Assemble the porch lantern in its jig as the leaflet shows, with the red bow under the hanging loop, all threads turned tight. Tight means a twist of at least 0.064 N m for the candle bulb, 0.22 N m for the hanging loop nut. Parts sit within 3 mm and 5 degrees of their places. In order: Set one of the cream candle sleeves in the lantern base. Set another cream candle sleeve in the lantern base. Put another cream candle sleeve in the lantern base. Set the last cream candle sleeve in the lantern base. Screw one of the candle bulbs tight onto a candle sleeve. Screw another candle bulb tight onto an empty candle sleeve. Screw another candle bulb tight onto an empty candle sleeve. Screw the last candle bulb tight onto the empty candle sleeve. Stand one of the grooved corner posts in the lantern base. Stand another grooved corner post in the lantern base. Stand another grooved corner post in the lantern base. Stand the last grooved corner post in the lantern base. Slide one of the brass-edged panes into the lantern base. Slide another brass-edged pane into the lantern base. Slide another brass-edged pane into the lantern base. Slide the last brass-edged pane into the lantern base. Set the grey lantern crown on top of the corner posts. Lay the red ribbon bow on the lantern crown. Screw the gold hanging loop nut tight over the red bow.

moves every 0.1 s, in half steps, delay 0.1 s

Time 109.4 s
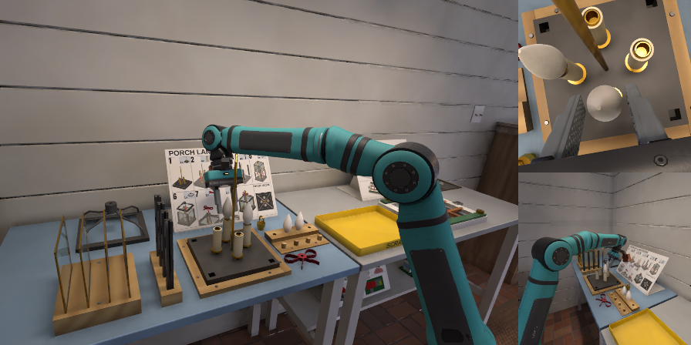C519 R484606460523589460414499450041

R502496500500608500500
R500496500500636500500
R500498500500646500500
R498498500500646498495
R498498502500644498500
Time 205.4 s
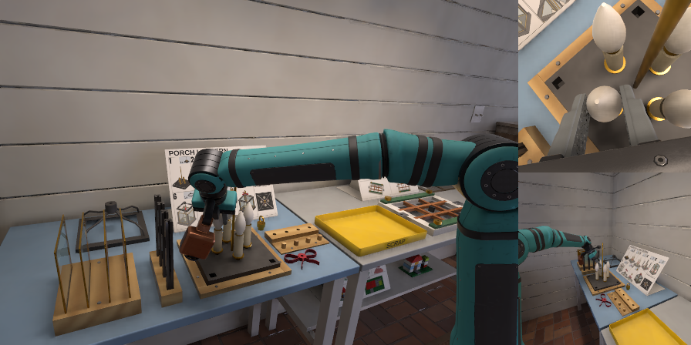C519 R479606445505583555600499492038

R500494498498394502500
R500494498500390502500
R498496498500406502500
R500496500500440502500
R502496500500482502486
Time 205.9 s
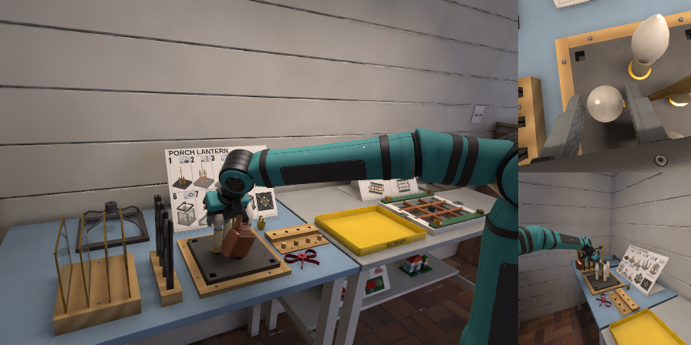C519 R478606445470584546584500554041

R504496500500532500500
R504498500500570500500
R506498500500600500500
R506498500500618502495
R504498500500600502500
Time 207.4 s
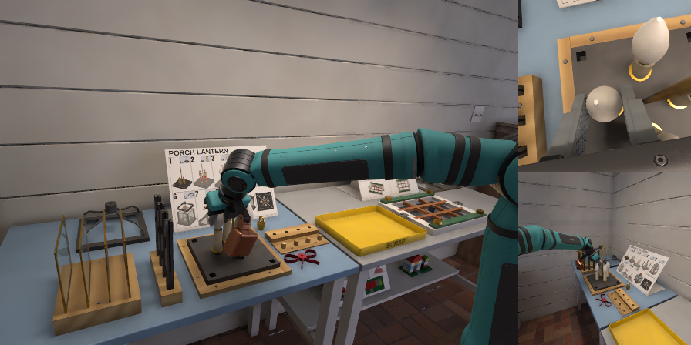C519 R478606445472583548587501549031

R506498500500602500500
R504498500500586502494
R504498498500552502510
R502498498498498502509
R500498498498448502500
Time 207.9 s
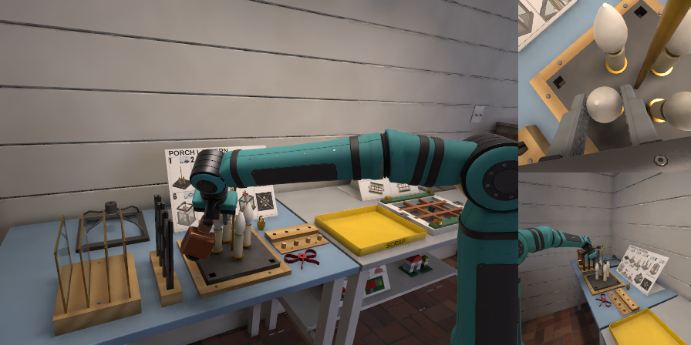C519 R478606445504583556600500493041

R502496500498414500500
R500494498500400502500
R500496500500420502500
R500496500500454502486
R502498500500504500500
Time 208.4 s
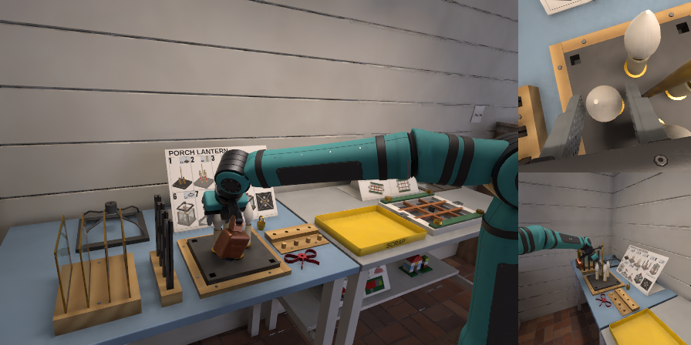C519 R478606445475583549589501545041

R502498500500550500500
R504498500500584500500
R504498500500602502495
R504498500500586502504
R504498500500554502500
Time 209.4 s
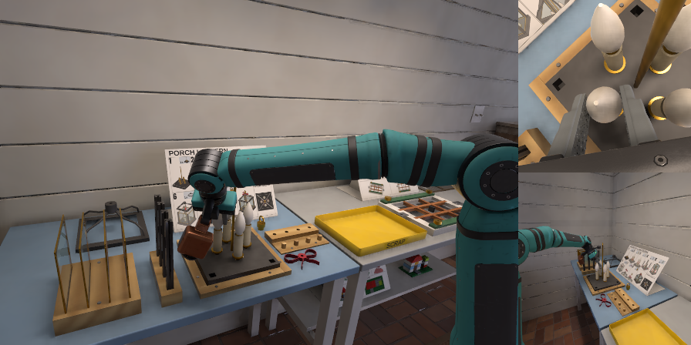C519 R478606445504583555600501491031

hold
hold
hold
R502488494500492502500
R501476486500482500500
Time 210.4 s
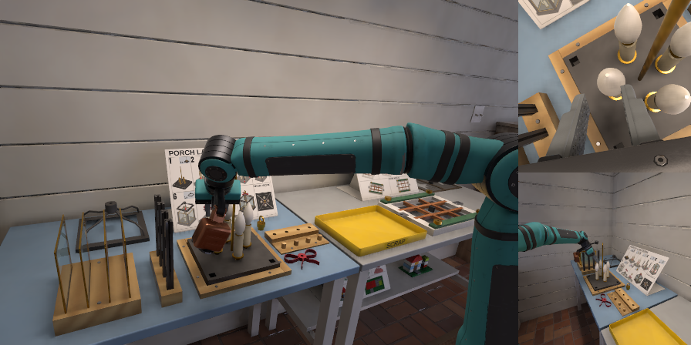C519 R476595438489585552598501520033

R427422431459474487500
R421426429455480483500
R419432427453482481500
R419448429452482479500
R423470435457484481500
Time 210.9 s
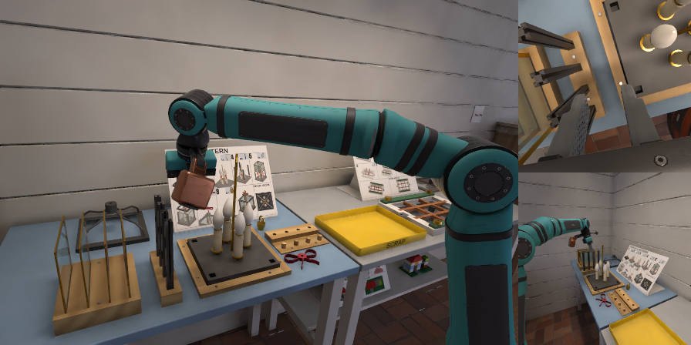C519 R460579422492598520592500538033

R440496450467488484500
R464518468479494489500
R485524485490498495500
R498516494
hold
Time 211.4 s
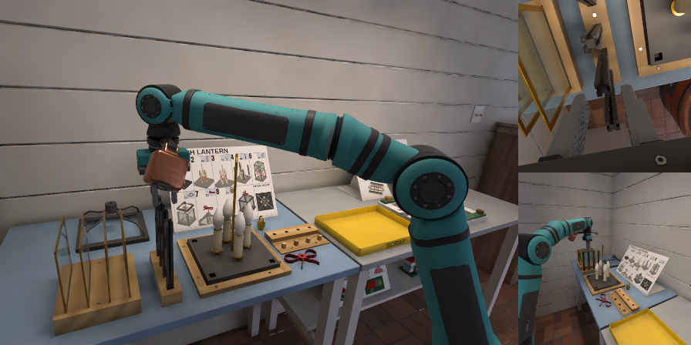C519 R449580414500600501589500545033

hold
hold
R502520500
R500542500
R500564500
R502566500
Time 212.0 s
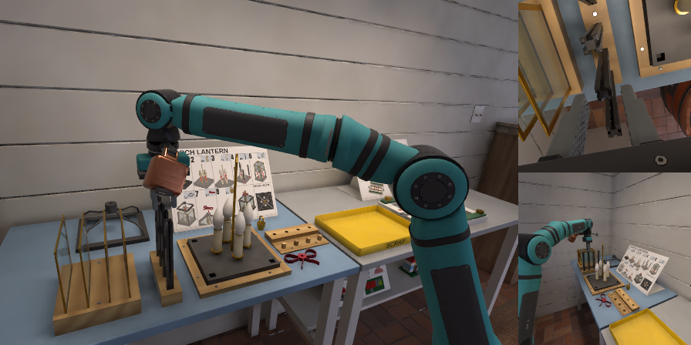C519 R449584414500600500589500545033

R504560500
R504548500
R502530500
hold
hold
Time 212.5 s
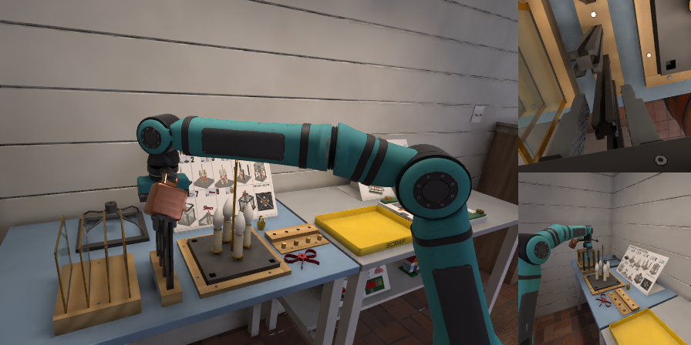C519 R449597414500600500589500545033

hold
R504496500500498500467
hold
hold
hold
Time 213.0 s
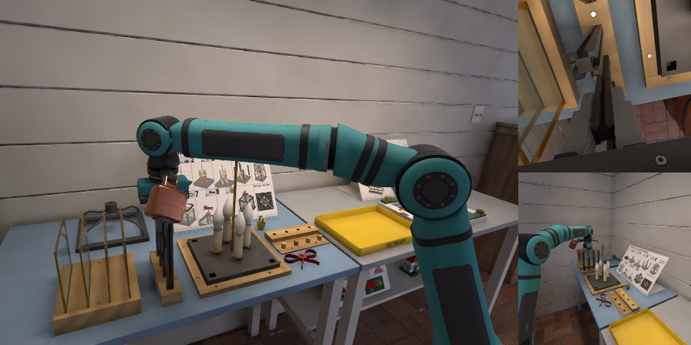C519 R449597414500600500589500545016

R502484500
R502464500
R510440499
R522424502
R549430507
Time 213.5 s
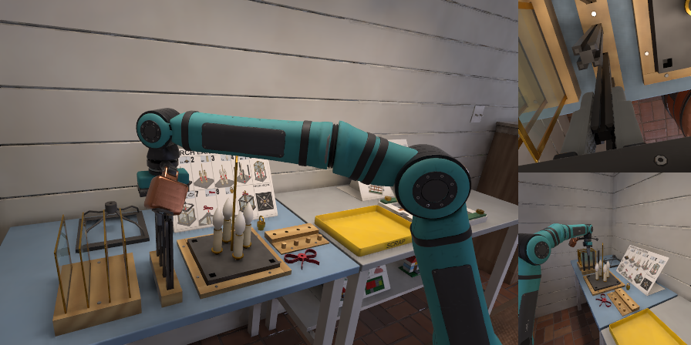C519 R449592414500600500589500546016

R583452512
R607480517
R620494518
R611502516
R591508512
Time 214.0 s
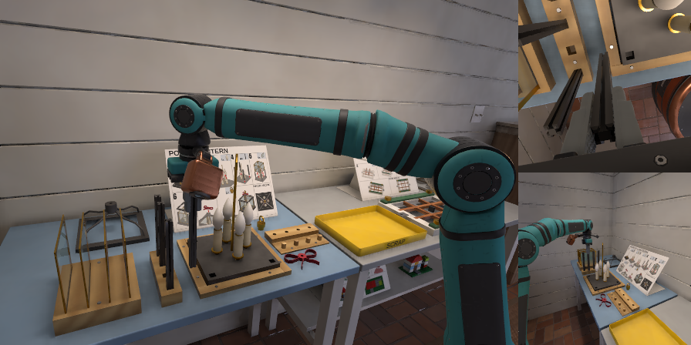C519 R468584417500600500589500546016

R563516510
R536524505
R516524503
R508514499
hold
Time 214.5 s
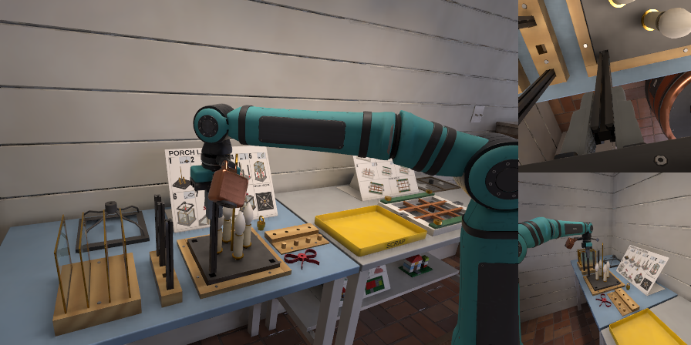C519 R479589418500600500589500546016

hold
R502496500
hold
R502500500
R502508500
R502514500
R502518500
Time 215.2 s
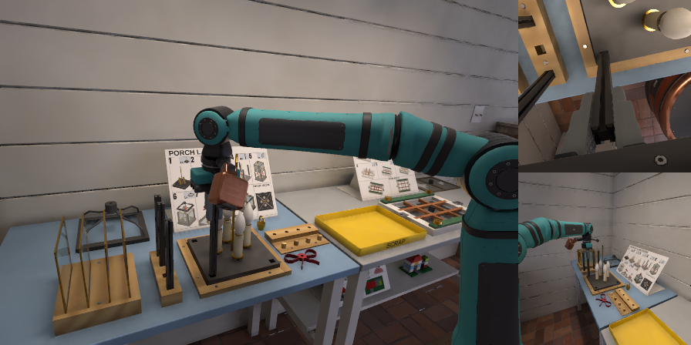C519 R479591418500600500589500546016

R504520500
R504522500
R504522500498502502500
R502520500
R502516500
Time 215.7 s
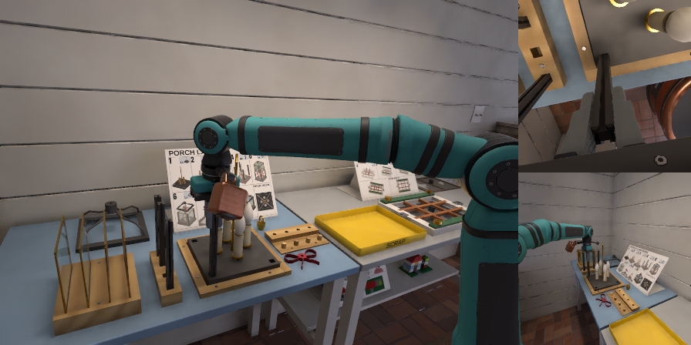C519 R479596418500600500589500545016

R502508500500500500500
hold
hold
R502498500500500500517
hold
hold
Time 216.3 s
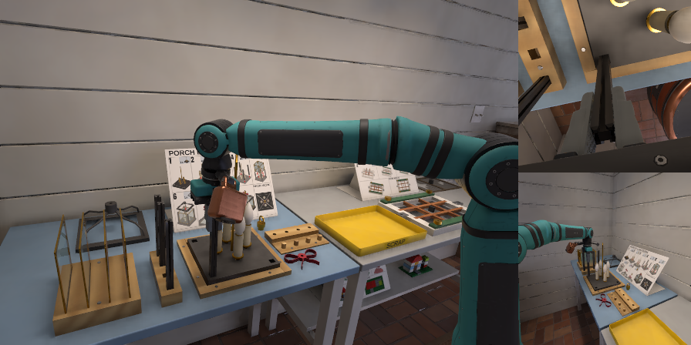C519 R479598418500600500589500545019

hold
R504492500
R504472500
R502444500
R498414502
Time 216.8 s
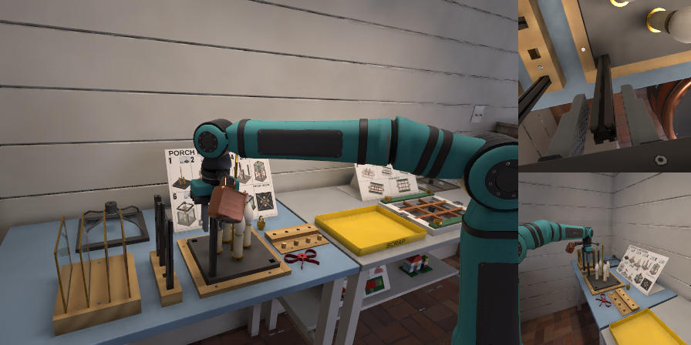C519 R479597418500600500589500545033

R486402503
R453416509
R415444516
R383470522
R373482525
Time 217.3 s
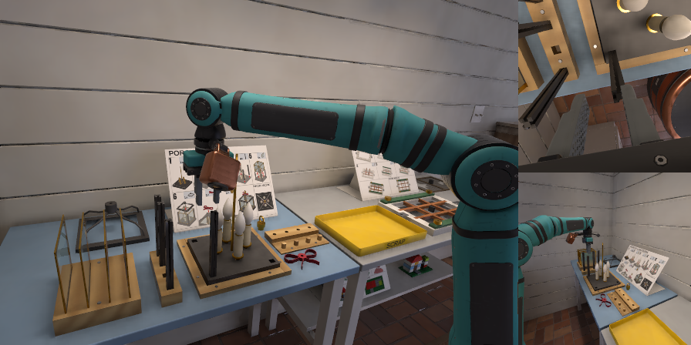C519 R472579420500600500589500545033

R375486523
R387492522
R417510516
R453526509
R484524503
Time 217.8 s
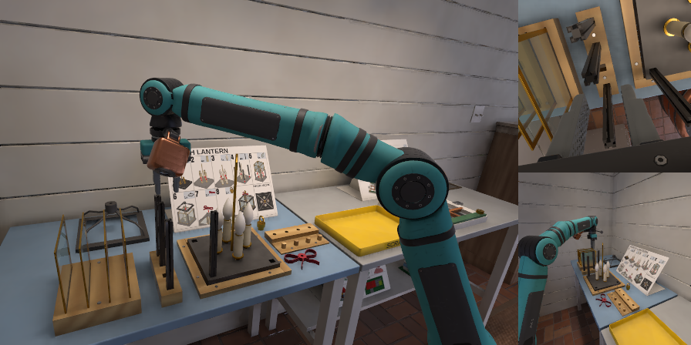C519 R446577425500600500589500545033

hold
hold
R500500502
hold
hold
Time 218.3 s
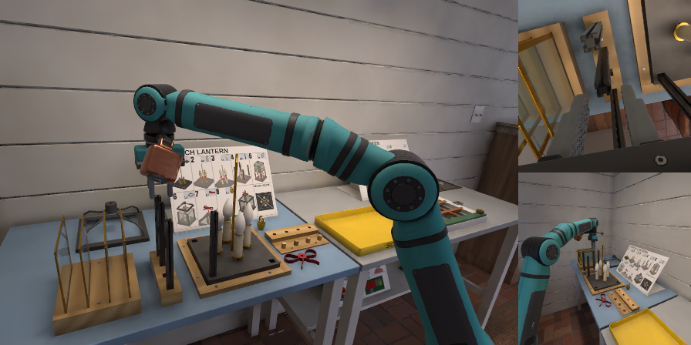C519 R444581425500600500589500545033

hold
R502518500500498500500
R502540498
R500562498
R502566498
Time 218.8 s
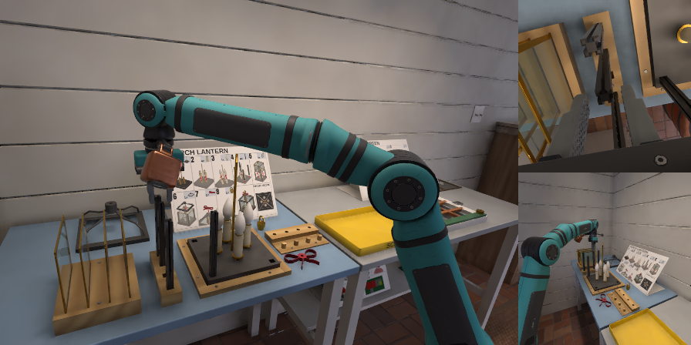C519 R443586425500600500589500546033

R502562500500500502500
R504550500
R504530500
hold
hold
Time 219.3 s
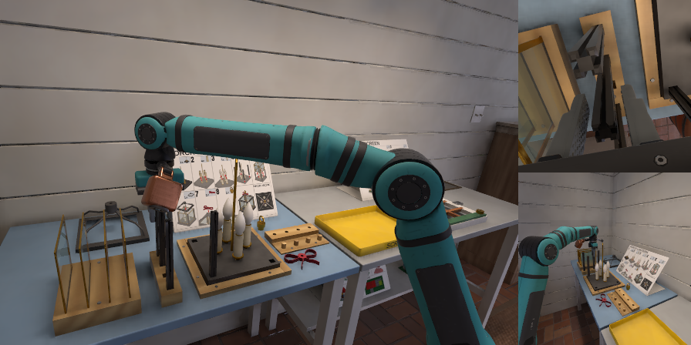C519 R443597425500600500589500546033

hold
R502496500500500500467
hold
hold
hold
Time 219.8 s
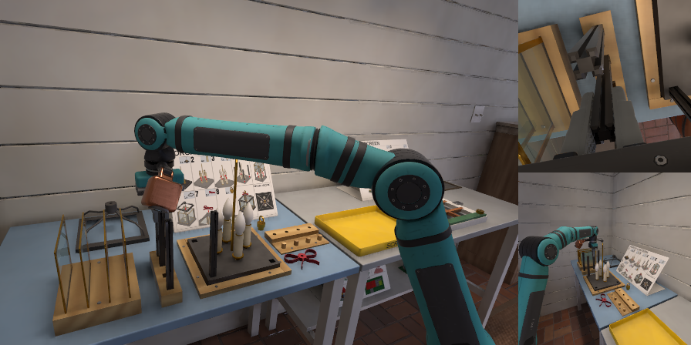C519 R443597425500600500589500546016

R504484500
R504462500
R506436506
R511420513
R523426537
R539448565
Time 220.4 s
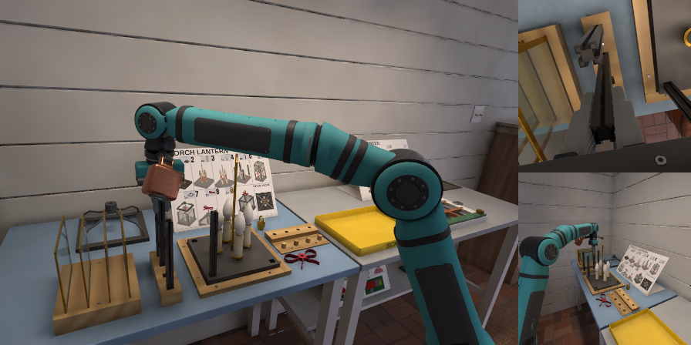C519 R444589426500600500589500546016

R551472593
R552486609
R548492613
R544494611
R539504596500502500500
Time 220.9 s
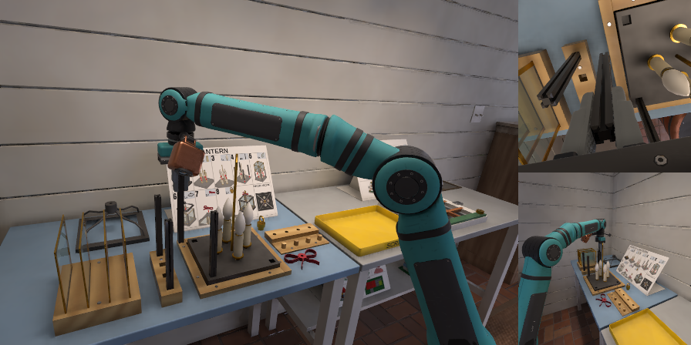C519 R453582445499600500589501546016

R529518572
R517530543
R507536520
R504528506
hold
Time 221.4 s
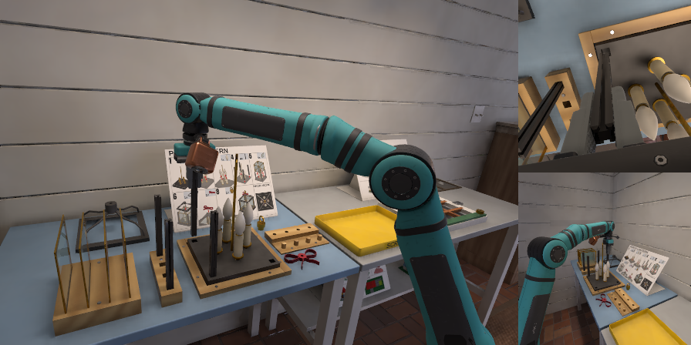C519 R458587459500600499589501545016

R504502500
hold
hold
R504504502
R504510502
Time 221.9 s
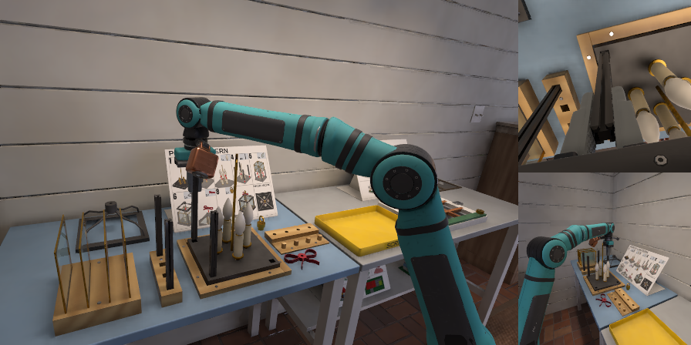C519 R458590459500600500589501545016

R504518502
R504520500
R504520500502500500500
R502520500
R502522498
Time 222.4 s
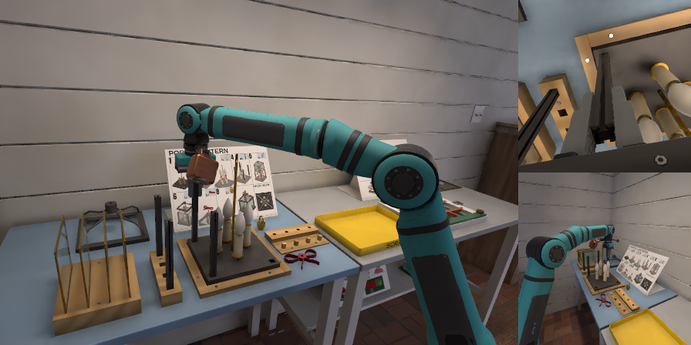C519 R458594460499600500589500545016

R502520498
R502514500
R504504500
hold
hold
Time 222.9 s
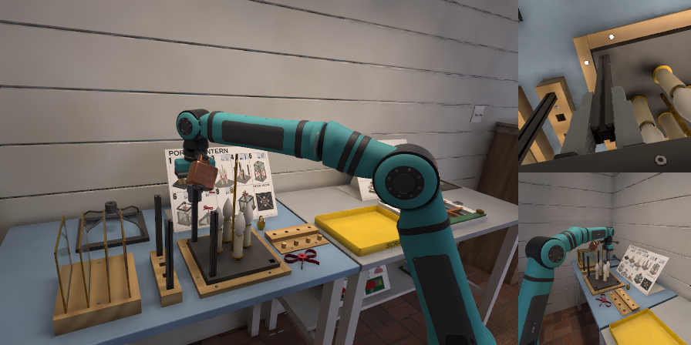C519 R458598460500600500589500545016

hold
R502500500500500500517
hold
hold
hold
R504484500
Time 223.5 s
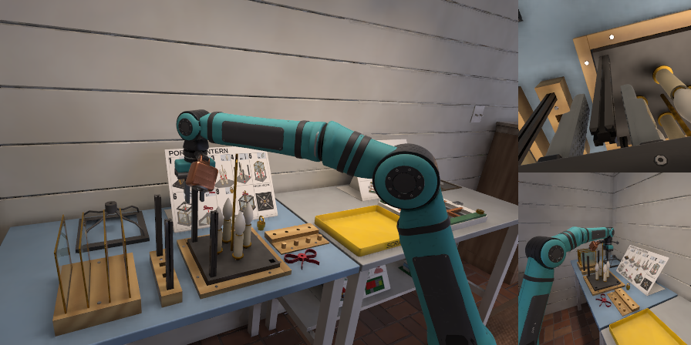C519 R458598460500600500589500545033

R504462500
R502434498
R500410496
R487408481
R467424456
